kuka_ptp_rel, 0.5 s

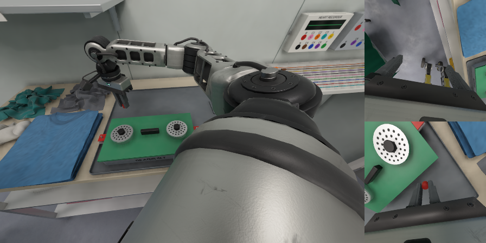R joints 74 51 -71 87 -100 96 -63, 496 -304 118, 0 0 -100, 99 11 0, 16. L joints 105 46 -90 85 -80 101 -140, 492 254 256, 0 0 -100, 0 -100 0, 110. Torso joints 414. Base. Head -60 48. Camera 79 -68 466, 34 -58 -74, -87 -50 0

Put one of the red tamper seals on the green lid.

R: PTP_REL {A1 0.21, A2 -13.16, A3 -1.79, A4 2.10, A5 -2.17, A6 1.13, A7 14.81}
R: GRIP(0.1)
